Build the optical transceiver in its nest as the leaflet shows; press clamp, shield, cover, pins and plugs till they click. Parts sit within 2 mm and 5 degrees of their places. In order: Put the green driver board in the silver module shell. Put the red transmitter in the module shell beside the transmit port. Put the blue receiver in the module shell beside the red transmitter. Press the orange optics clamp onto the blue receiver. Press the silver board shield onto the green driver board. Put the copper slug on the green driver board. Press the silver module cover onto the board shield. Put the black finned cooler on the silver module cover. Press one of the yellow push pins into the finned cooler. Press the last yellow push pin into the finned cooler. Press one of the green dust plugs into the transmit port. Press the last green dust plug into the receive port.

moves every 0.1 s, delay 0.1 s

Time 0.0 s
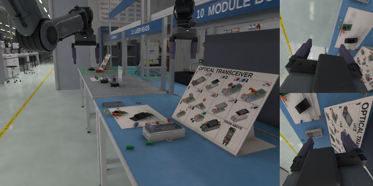C512 R549513485500600500594500533094e593394452 L436519498500600500594500533094e424492413

hold
Re503504499
Re508511497
Re511516496
R498503500501499501500e512517495 L498501499500500500460
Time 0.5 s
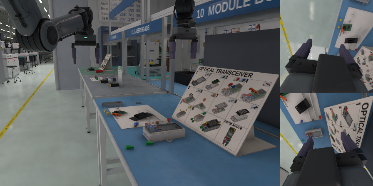C512 R549513485500600500594500533094e596398451 L436519498500600500594500533094e424492413

R491510501503495506500 L493503497500499500460
R482518501507492511500 L484507494500497500460
R475525502511489515500 L471512490499494500500
R469527503515488517500 L459517486499492500460
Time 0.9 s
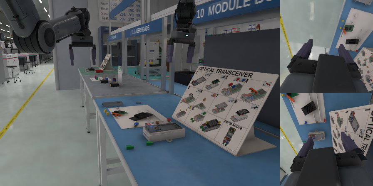C512 R542520486485598509589510544094e604409447 L429522496500600500593500537074e421494410

R468526504519490516500 L451521483499489500466
R470523505521494513500 L448523481498486500500
R474519506521497509500 L448523481498484500500
R480516506520501505500 L448522482498483500500
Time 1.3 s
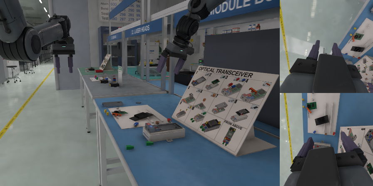C512 R530529488466589530582513556094e611426437 L410531489501600498585501553040e415499404

R486515503518504501500 L448522482498482500500
R492515499515507498500 L448522481498481501500
R498516494511509495500 L448522482498481501500
R502518487505510492500 L448522482498481501500
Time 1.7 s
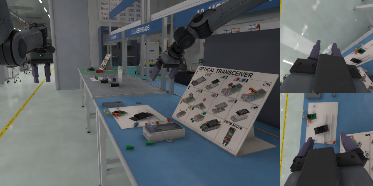C512 R526537488471578555586497550094e612453419 L384542479502600495564503577040e405502396

R502519480500510491500 L448522482498481501500
R501521473496510491500 L448522482498482501500
R499523464490509491500 L448522482498482501500
R495522460486507493500 L449521482498484502500
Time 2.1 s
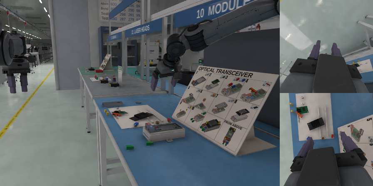C512 R526546476490585552592488538094e608468409 L361552471503600492540506591040e398501395

R491518460485504496500 L454519484498487502500
R489515461485502498500 L459517486499489501500
R488512466486501499500e463544466 L463515487499491501500
R488509470487501500500e455545469 L465514488499493501500
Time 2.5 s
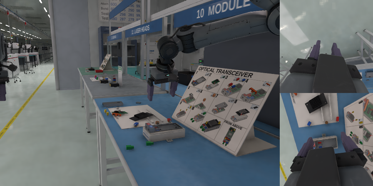C512 R521553459495594533593492537094e597483397 L342560464503599490523509597040e392498396

R491506480491501501500e462533478 L472511491499495501500
R497503491 L482507494500497501500
L493504497
L499502499
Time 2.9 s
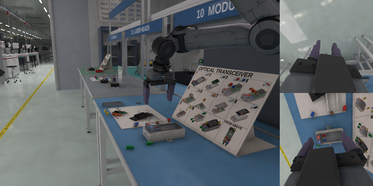C512 R519554454494596526593496536094e588491392 L334563461503599490518509598040e388496398

L500500500500500500500
hold
L500500500
B499500497
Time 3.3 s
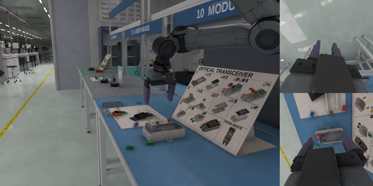C512 R519554454495597526593496536094e588491391 L334563461503599490518509598040e388496398

B498500490
B496500480
B494500469
B492500459
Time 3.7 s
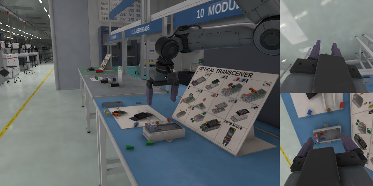C512 R524554450496597526595496531094e589491384 L339563468503599490523509597040e390496401

B491499451
B489499444
B487498437
B486498431
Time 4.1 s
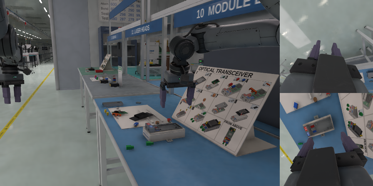C512 R537554439500597526598496517094e591491368 L356563484501599489537509592040e395496409

B485497426
B485495424
B484494422
B484494422
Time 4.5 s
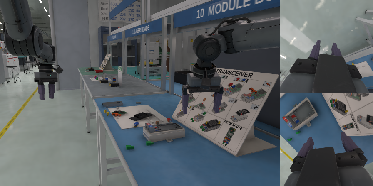C512 R557554415506597525599496491094e590491328 L394563504498599489560509580040e414496423

B485494422
B486494425
B486494429
B487495434
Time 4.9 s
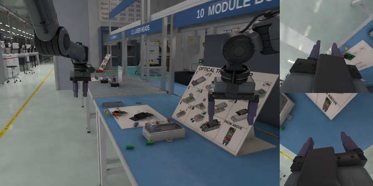C512 R568554393511597524596496471094e584491305 L427563513496599490575510566040e428496429

B488495439
B490495446
B492496455
B493497464
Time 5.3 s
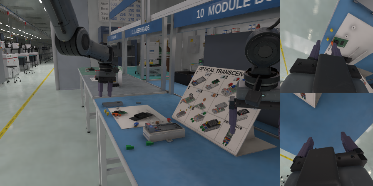C512 R575554370516597521588496453094e572491277 L460563515494599491586510550040e446496433

B495498474
B497499484
hold
hold
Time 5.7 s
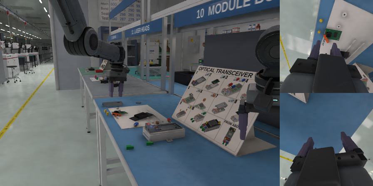C512 R576554363517597520585496448094e568491271 L469563515494599491589509545040e451496433

hold
hold
hold
L501507502
L502515503
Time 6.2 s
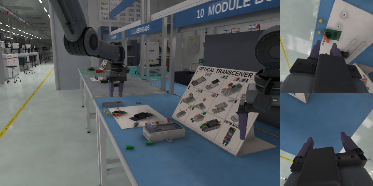C512 R575554363517597520585496448094e568491271 L468563515494599491589509546040e451496433

L503526502500499500500
L501533501500498500500
L500527500
L500517501
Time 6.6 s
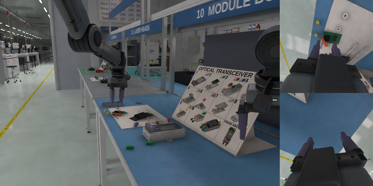C512 R575554363517597520585496448094e568491271 L469576516494599490588510547040e454492438

L500509501
L500504500
L500501500
hold
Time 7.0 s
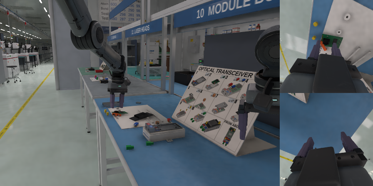C512 R575554363517597520585496448094e568491271 L469579516494599491588510547040e455491440

hold
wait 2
L500504500
L500507499
L499510499
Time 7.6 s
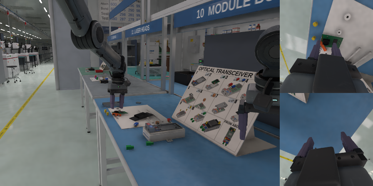C512 R575554363517597520585496448094e568491271 L469581516494599491588510547040e455490440

L498512499
L499509499
L500505499
L500503499
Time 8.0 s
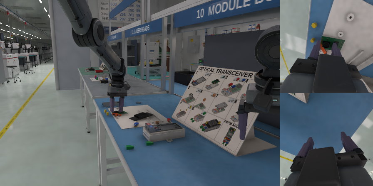C512 R575554363517597520585496448094e568491271 L469584516494599491588509547040e455488442

hold
hold
L499500500501500500460
hold
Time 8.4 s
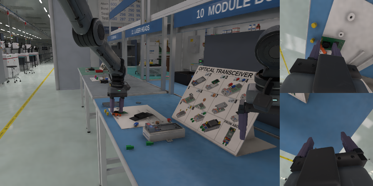C512 R575554363517597520585496448094e568491271 L469585516494599491588509547040e455488442

hold
L501500501
hold
hold
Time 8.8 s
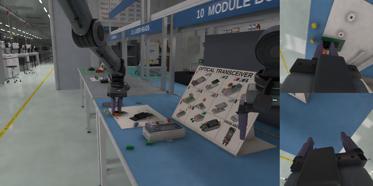C512 R575554363517597520585496448094e568491271 L469585516494599492588509547024e455489441

hold
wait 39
L499499499500503500500
L499498497500507499500
L499498495500513498500
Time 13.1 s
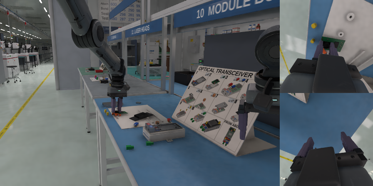C512 R575554363517597520585496448094e568491271 L468584515494600492590509543024e454490440

L499499494501520497500
L500499493502523497500
L500500493502524497500
L500500492501525497500
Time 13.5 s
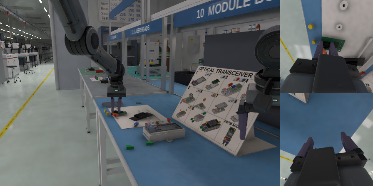C512 R575554363517597520585496448094e568491271 L468584512496600496599504511024e450497432

L500500492501524497500
L499501492502522497500
L499502493502519498500
L499503496501511499500
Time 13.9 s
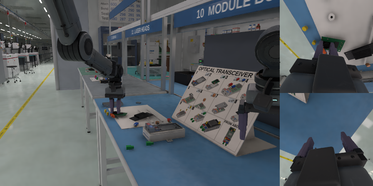C512 R575554363517597520585496448094e568491271 L468584509499600499597501477024e447501426

L500503499
L500502501
L500501500
hold
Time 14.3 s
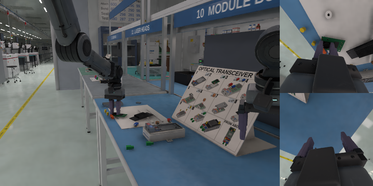C512 R575554363517597520585496448094e568491271 L468585508499600500597500474024e446501426

hold
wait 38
L502500501
L504501501
L505500502
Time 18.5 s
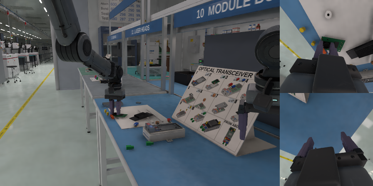C512 R575554363517597520585496448094e568491271 L469585509499600499597501474024e447501426

L505500502
L505500502
L506500502
hold
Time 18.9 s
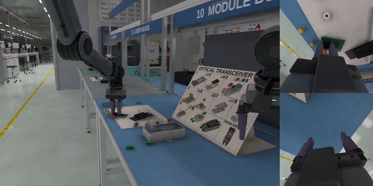C512 R575554363517597520585496448094e568491271 L469585509498600499597501474024e447500428

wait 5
L507500502
L509500503501500497500
L511500504
L514500504
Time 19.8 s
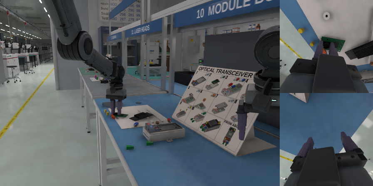C512 R575554363517597520585496448094e568491271 L469585509498600498597502475024e448499428

L516500505502500496500
L518500506
L519500506503500495500
L520500506
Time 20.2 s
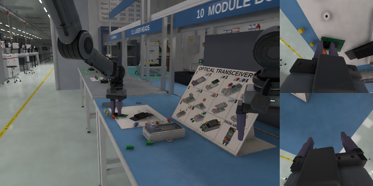C512 R574554363517597520585496448094e568491271 L469586509497600498597502475024e448499429

L521500507
L521500507503501494500
L507499502500500499500
hold
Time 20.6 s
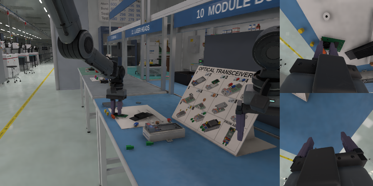C512 R574555363517597520585496448094e568491271 L469586509497600498597502475024e448499430

hold
hold
hold
hold
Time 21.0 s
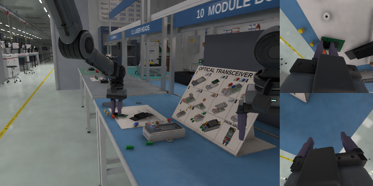C512 R575554363517597520585496448094e568491271 L469585509496600497597503475024e448499430

L508500502
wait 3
L508500502501499498500
L509500503501495498500
L511500504501491498500
L512500505501489498500
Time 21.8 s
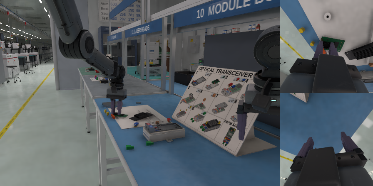C512 R575554363517597520585496448094e568491271 L469585509496600496598503480024e449498430

L513500506502487498500
L513499506502486498500
L509501503501488498500
hold
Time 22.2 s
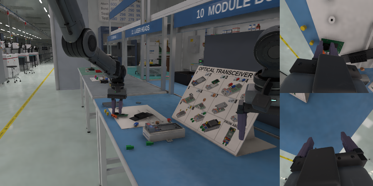C512 R575554363517597520585496448094e568491271 L470585511496600496600504498024e451497431

L510501502
hold
hold
hold
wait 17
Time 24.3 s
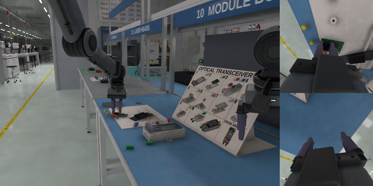C512 R575554363517597520585496448094e568491271 L470585511496600496600504499024e451497432

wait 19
L506500500
L502500499501501498500
L500500498501505498500
L498501498500509498500
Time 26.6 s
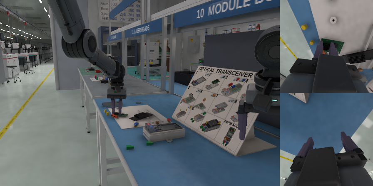C512 R575554363517597520585496448094e568491271 L470585510498600497600502495024e450498430

L498501499500512499500
L498501499500514500500
L499501499500511500500
L500500500500506500500
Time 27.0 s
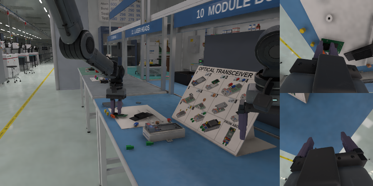C512 R575554363517597520585496448094e568491271 L469585510498600498597502478024e448499429

L500499500500503500500
hold
hold
hold
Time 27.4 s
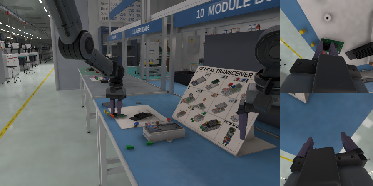C512 R575554363517597520585496448094e568491271 L469585510498600498597502475024e448499429

hold
hold
hold
L499500500
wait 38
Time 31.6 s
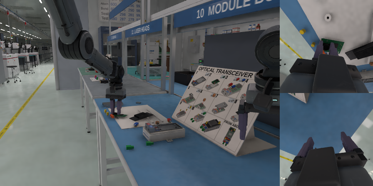C512 R575554363517597520585496448094e568491271 L469585510498600498597502475024e448499429

L500500500501500500500
L501501501502500500500
L501501501504500500500
L501501502505500499500
L501501501505500499500
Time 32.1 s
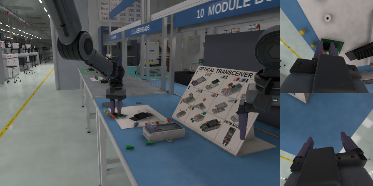C512 R575554363517597520585496448094e568491271 L469585510498600502597503475024e447500427

L501501501505500499500
L501501502504500499510
L500501501502500500508
hold
